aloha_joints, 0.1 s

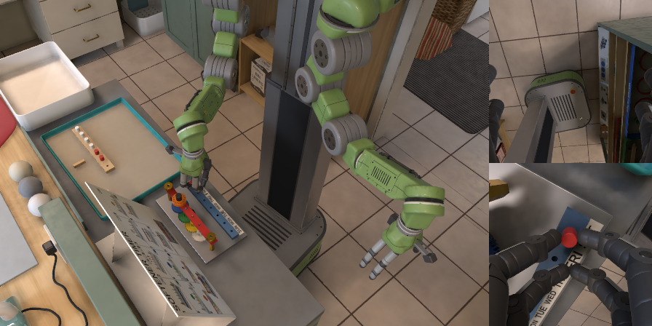R joints -30 -28 69 66 129 136 -42, 394 -18 48, 0 0 -100, -94 -34 0, 13, tips 18 -15 147, 18 14 146, -18 6 146, -18 -9 146. L joints 65 -23 83 53 118 150 -144, 246 555 125, 0 0 -100, 96 -29 0, 126, tips 18 74 147, 18 -74 147, -18 -74 147, -18 74 147. Torso joints 791. Base. Camera 905 618 1135, -48 -42 -77, -68 73 2
[1.137, -0.394, 1.440, 0.933, 2.061, 2.617, -2.510, 1.00, 0.018, 0.074, 0.147, 0.018, -0.074, 0.147, -0.018, -0.074, 0.147, -0.018, 0.074, 0.147, -0.518, -0.490, 1.202, 1.155, 2.248, 2.378, -0.726, 0.10, 0.018, -0.015, 0.147, 0.018, 0.014, 0.146, -0.018, 0.006, 0.146, -0.018, -0.009, 0.146, 0.791, 0.000, 0.000, 0.000]

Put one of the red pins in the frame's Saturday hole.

[1.137, -0.394, 1.440, 0.934, 2.061, 2.617, -2.510, 1.00, 0.018, 0.074, 0.147, 0.018, -0.074, 0.147, -0.018, -0.074, 0.147, -0.018, 0.074, 0.147, -0.493, -0.510, 1.303, 1.118, 2.184, 2.465, -0.822, 0.15, 0.018, -0.020, 0.147, 0.018, 0.019, 0.146, -0.018, 0.012, 0.146, -0.018, -0.015, 0.146, 0.791, 0.000, 0.000, 0.000]
